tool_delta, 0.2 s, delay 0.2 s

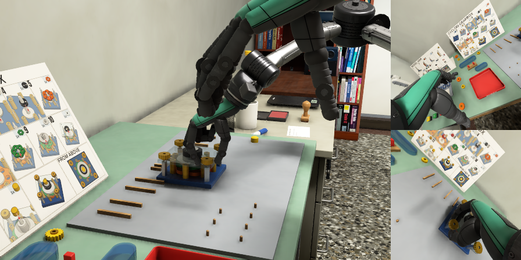R 29 333 915, 1 100 1, -99 0 16, 27, tips 15 25 124, 24 67 125, 7 67 125, -10 40 65, -21 39 59. L 74 101 435, 0 100 0, 98 0 -22, 96, tips 15 12 123, 21 -106 124, 4 -106 125, -13 -107 122, -28 -104 102. Base. Camera 408, 0 28 96, 100 -1 0

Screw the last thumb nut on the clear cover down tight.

R499502499499501461495t500503500i499499500m500499500r500500501l500500501 L500500500
